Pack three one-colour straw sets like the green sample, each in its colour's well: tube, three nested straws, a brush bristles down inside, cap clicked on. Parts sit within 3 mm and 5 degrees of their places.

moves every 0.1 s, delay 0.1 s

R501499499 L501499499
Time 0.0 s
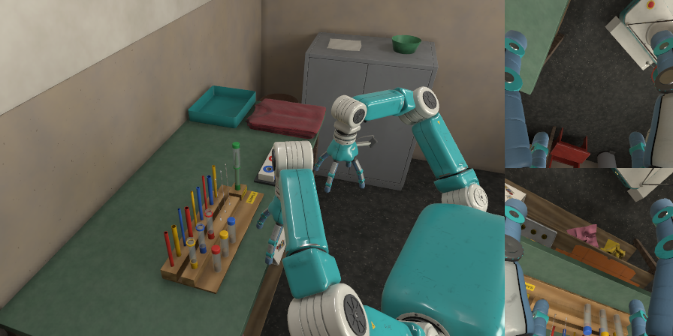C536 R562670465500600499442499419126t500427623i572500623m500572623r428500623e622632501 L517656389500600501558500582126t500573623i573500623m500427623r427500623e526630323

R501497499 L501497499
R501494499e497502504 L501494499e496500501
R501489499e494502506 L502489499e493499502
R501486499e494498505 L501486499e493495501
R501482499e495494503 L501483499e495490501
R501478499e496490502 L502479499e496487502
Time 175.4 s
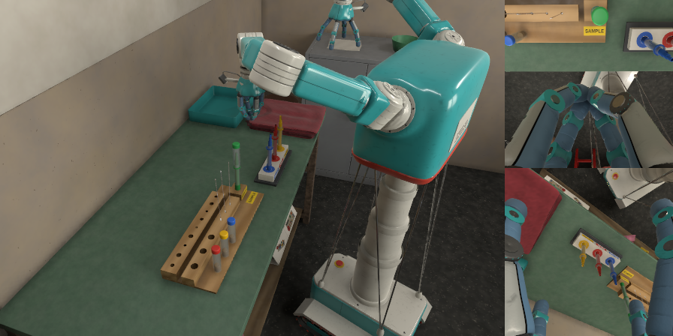C536 R575607582500600500452500412126t500427623i572500623m500572623r428500623e630571624 L498637502499600500456500590000t500506625i509500625m500493624r492500625e511574431

L522474541e501482538
L519478544e501485542
L516481547e502487546
L515484549e504490548
L514486549r505500498e507492548
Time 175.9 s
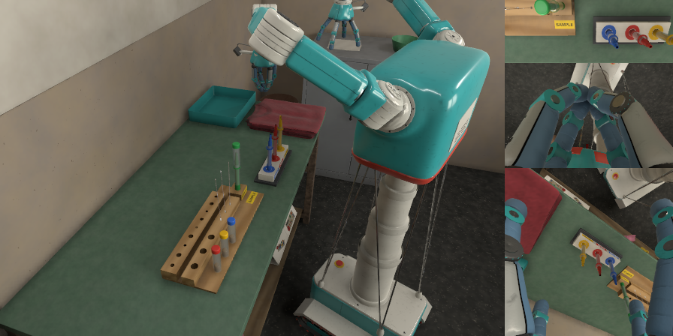C536 R575607582500600500452500412126t500427623i572500623m500572623r428500623e630571624 L508625526500600500456500590000t500506625i509500625m500493624r492500625e511565452

L514487549
L515488549
L518491548t500497498r505500497
L519493548
L522497547
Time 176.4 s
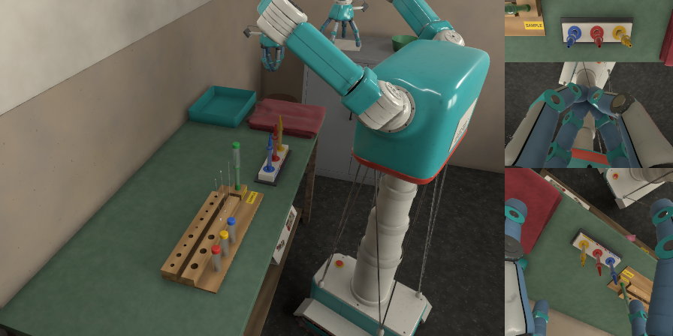C536 R575607582500600500452500412126t500427623i572500623m500572623r428500623e630571624 L516619553500600500456500590000t500506625i508500625m500493624r492500625e516563478

L524503546m500505498
L521511538
L515518524
L507517511
L502508503
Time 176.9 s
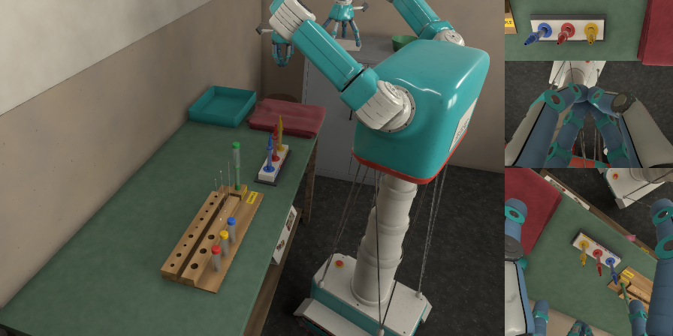C536 R575607583500600500452500412126t500427623i572500623m500572623r428500623e630571624 L525625573500600499456501590000t500506624i508500625m500493625r492500625e524569500

L501501500
hold
hold
L493496485t500498498i496500498m500504498r504500498e494493486
L484495471t500502498i500500498m500499498r499500498e486489471
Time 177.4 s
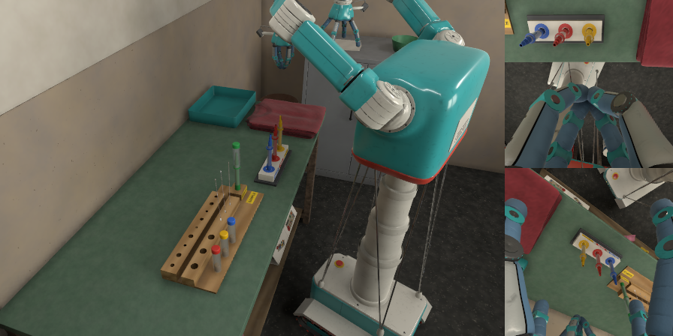C536 R575607582500600500452500412126t500427623i572500623m500572623r428500623e630571624 L525626573500600500456500590000t500506624i508500625m500493625r492500625e524570501

L477495459t500507499i505500499m500494499r494500499e481489461
L475497454t500509499i506500499m500492499r493500499
L474501453t500507500
L474507454
L474512454m500498500r499500500
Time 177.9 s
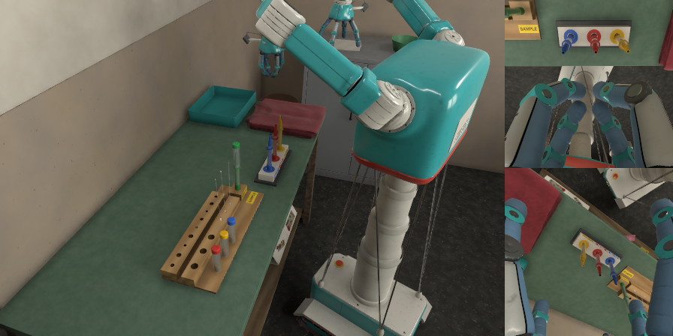C536 R575607583500600500452500412126t500427623i572500623m500572623r428500623e630571624 L512626550500600500456500590015t500515623i514500623m500487623r485500623e515565481

L475514455
L475517455t500499500
L476518455
L476519456e494509461
L476520457e496510463
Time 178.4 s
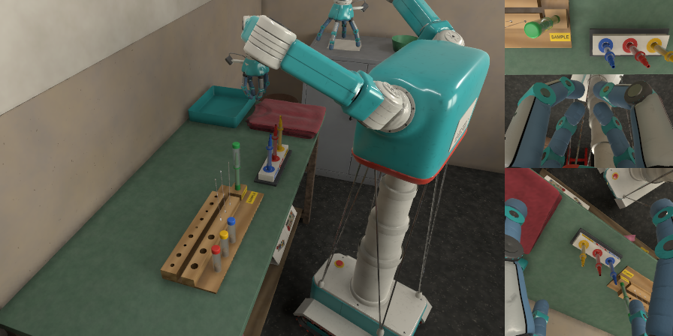C536 R574607582500600500452500412126t500427623i572500623m500572623r428500623e630572624 L499635526500600500456500590016t500515623i515500623m500485623r485500623e508570457

L476521457e497512464
L477522457
L477523458
L478525459
L479528460
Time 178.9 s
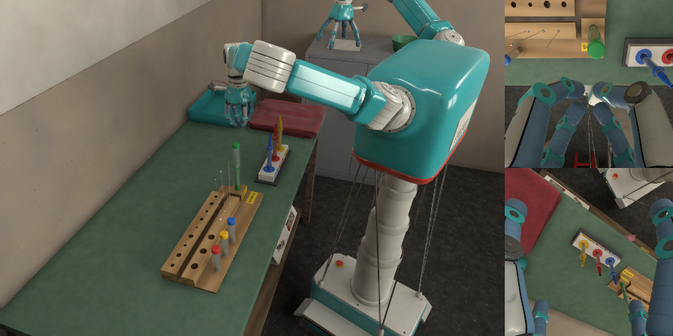C536 R575607582500600500452500412126t500427623i572500623m500572623r428500623e630571624 L486648503500600500456500590016t500514623i515500623m500485623r485500623e507576438

L480529462
L485528470
L490524481
L495514491
L499503497
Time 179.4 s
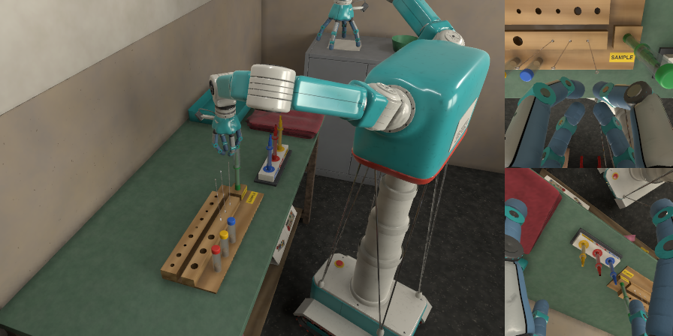C536 R575607582500600500452500412126t500427623i572500623m500572623r428500623e630571624 L478663488500600500456500590016t500514623i515500623m500485623r485500623e508584427

hold
hold
L502508503e498499507
L502517506
L502520507
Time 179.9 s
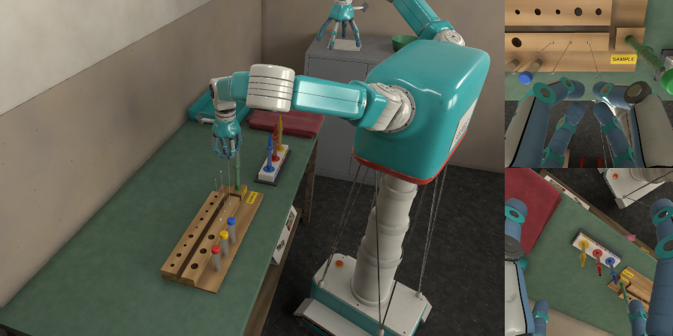C536 R575607582500600500452500412126t500427623i572500623m500572623r428500623e630572624 L478666488500600500456500590016t500514623i515500623m500485623r485500623e507584428

L502521506
L502520503
L501516500
L501508499
hold
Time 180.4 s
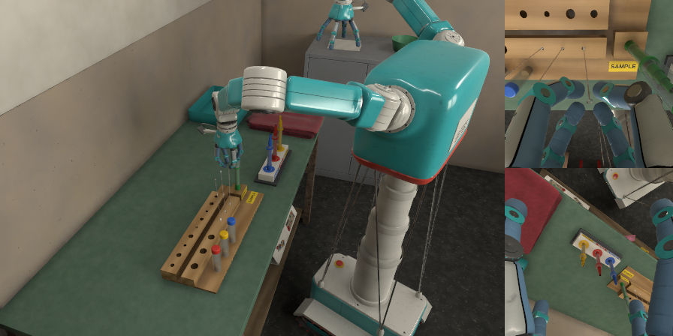C536 R575607582500600500452500412126t500427623i572500623m500572623r428500623e630572624 L478676491500600500456500590016t500514623i515500623m500485623r485500623e504588432

L501499500
hold
Lt500496500i495500500m500504500r505500500
Lt500495500m500505500
Li494500500m500505500r506500500
Lt500495500i494500500m500506500r506500500
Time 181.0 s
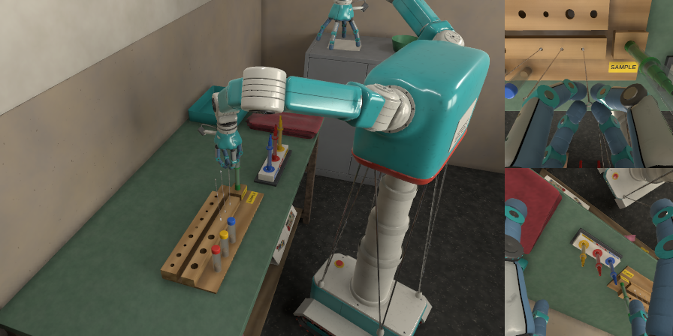C536 R575607582500600500452500412126t500427623i572500623m500572623r428500623e630572624 L478677491500600500456500590009t500511623i511500624m500488623r488500624e504588433

Lt500495500i494500500m500506500r506500500
Lt500495500i494500499m500506499r506500499
Lt500495500m500506499r506500499
Lt500497499m500504498r505500498
Lt500497498i494500497m500505497r506500497
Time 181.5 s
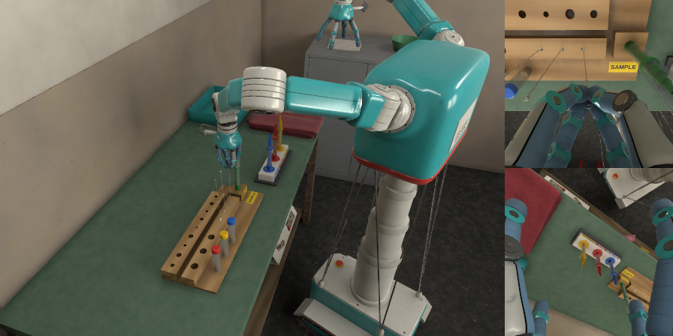C536 R575607582500600500452500412126t500427623i572500623m500572623r428500623e630572624 L478676491500600500456500590001t500507625i508500625m500492625r492500625e504588433

Li493500497m500506497r506500497
Lt500496498
L500498498m500504499
L500496494i496500498
L499493491
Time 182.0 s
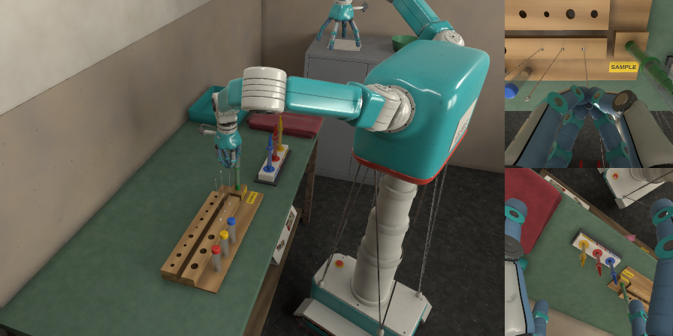C536 R575607582500600500452500412126t500427623i572500623m500572623r428500623e630572624 L478676490500600500456500590000t500506624i506500624m500494624r494500624e504588433

L499489492
L500487496
L501490499
hold
hold
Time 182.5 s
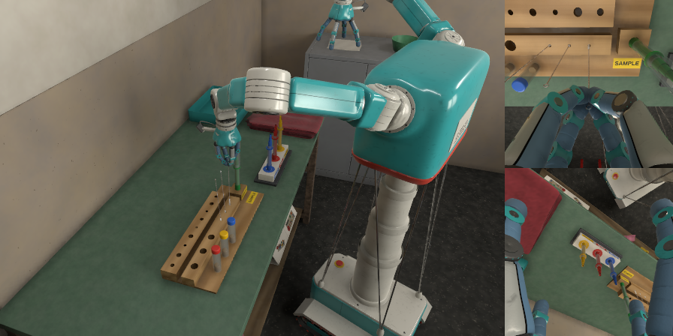C536 R575607582500600500452500412126t500427623i572500623m500572623r428500623e630572624 L478672488500600500456500590000t500506624i506500624m500494624r494500624e506587429

hold
L501487500
L503474502
L512463507
L521459513e507483499
L526458517
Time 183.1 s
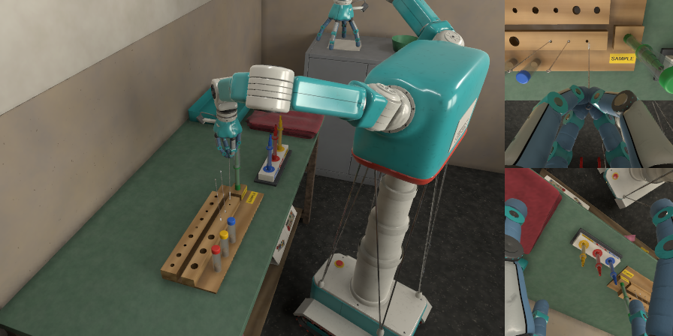C536 R574607582500600500452500412126t500427623i572500623m500572623r428500623e630572624 L480663489500600500456500590000t500506624i506500624m500494624r494500624e508584427

L529460520
L530462523
L528464526
L526466530
L525468535
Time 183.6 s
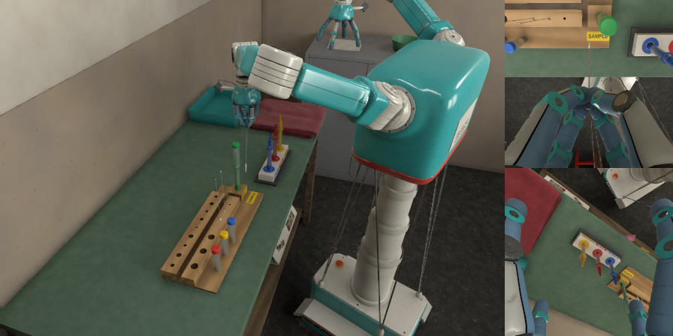C536 R575607582500600500452500412126t500427623i572500623m500572623r428500623e630572624 L493644499499600500456500590000t500506624i506500624m500494624r494500624e510575431

L522472539e501481536
L520475542e503482540
L519477544e504485543
L517480545e505489544
L516482547e506491545
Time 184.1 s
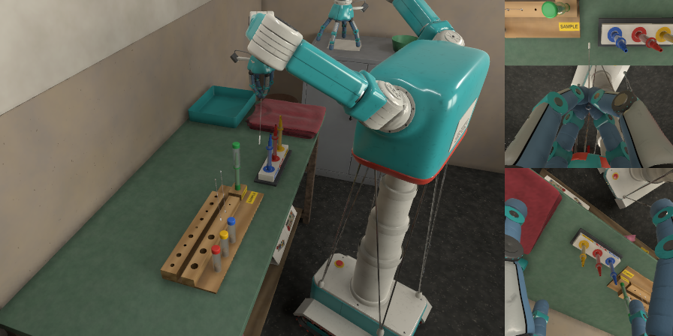C536 R575608582500600500452500412126t500427623i572500623m500572623r428500623e630572624 L506628522500600500456500590000t500506624i506500624m500494624r494500624e511566451

L516483547e509493546
L517485547e511495546
L518487548e514498547
L520490548e516501547
L521494547e518504546
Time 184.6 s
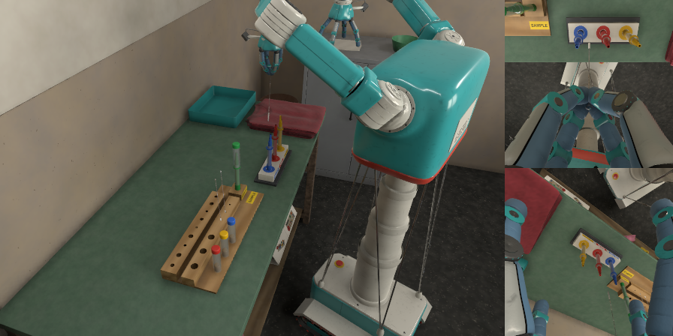C536 R575607582500600500452500412126t500427623i572500623m500572623r428500623e630571624 L514620548500600500456500590000t500506624i506500624m500494624r494500624e516563476

L523501545e519507545
L523508542
L518515531
L512518519
L506512508
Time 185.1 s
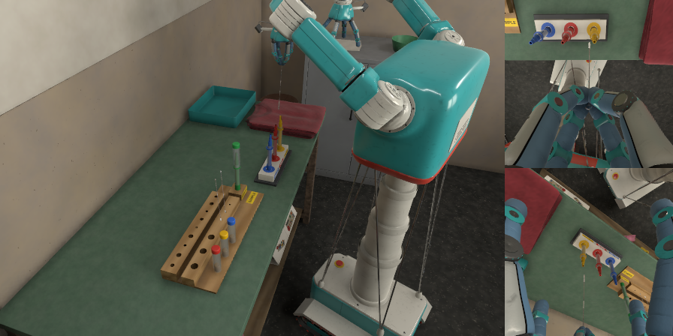C536 R575607583500600500452500412126t500427623i572500623m500572623r428500623e630571624 L524622570500600499456501590000t500506624i506500624m500494624r494500624e525567499

hold
hold
hold
L501502496
L502506494
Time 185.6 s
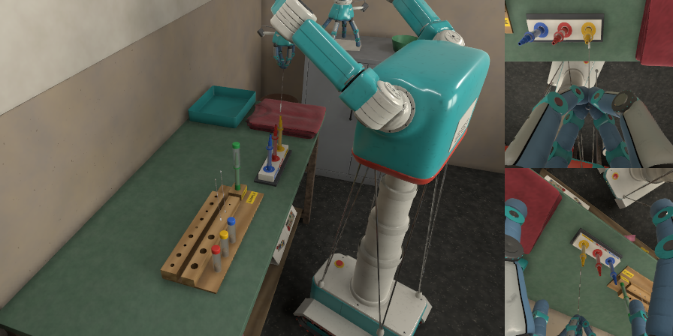C536 R575607582500600500452500412126t500427623i572500623m500572623r428500623e630571624 L526626573500600500456500590000t500506624i506500624m500494624r494500624e525569501

L502506495
L501504498
L501505499
L501507499
L501504499
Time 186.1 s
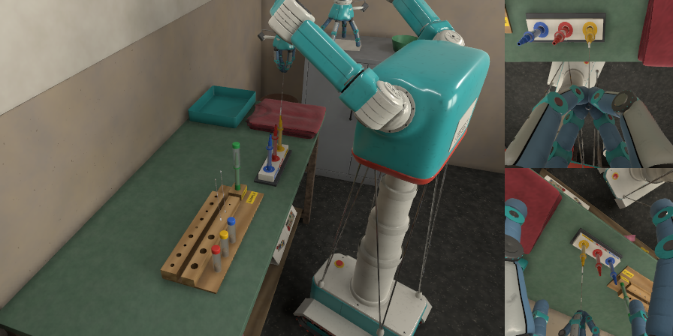C536 R575607582500600500452500412126t500427623i572500623m500572623r428500623e630572624 L527629572500600500456500590000t500506624i506500624m500494624r494500624e524569500

hold
hold
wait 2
L500501501500500499500
L499504503
L498509503499500499500
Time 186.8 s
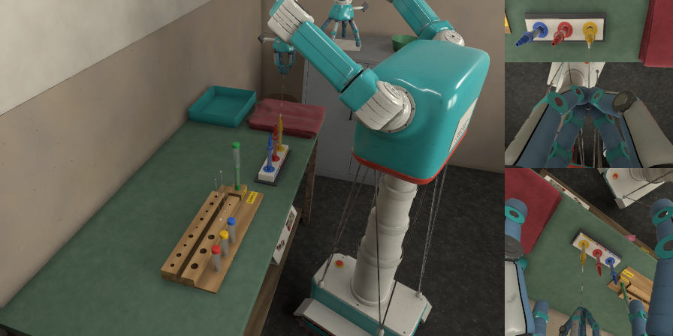C536 R575607582500600500452500412126t500427623i572500623m500572623r428500623e630571624 L526631572501600500456500590000t500506624i506500624m500494624r494500624e523570500

L499514501
L500526499
L501538499
L501546499
L501549499
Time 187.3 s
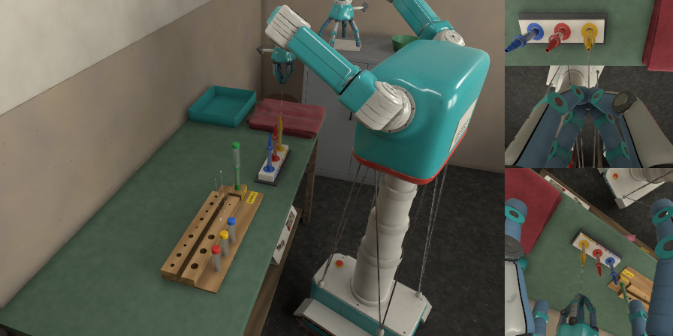C536 R575607582500600500452500412126t500427623i572500623m500572623r428500623e630572624 L526643573502600499456502590000t500506624i506500624m500494624r494500624e521576503

L501550499
L501548499e497523509
L501541499e499520508
L501532499e499517506
L501518499e499510502
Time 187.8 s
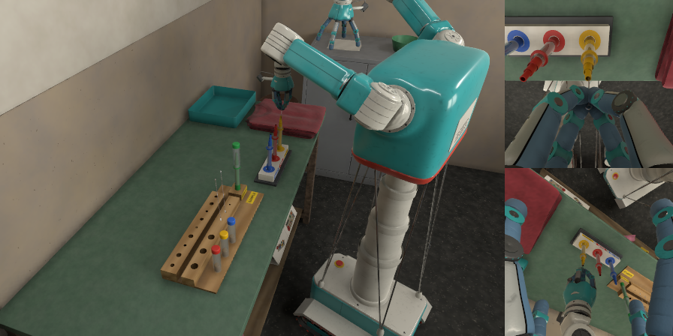C536 R574607582500600500452500412126t500427623i572500623m500572623r428500623e630571624 L526669573502600499456502590000t500506624i506500624m500494624r494500624e519588507

Le500503501
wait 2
Lt500498499i497500499r503500499
Lt500499500i499500500m500501500r501500500
Lt500501500i501500500m500499500r499500500
Lt500502500i502500500m500498500r498500500
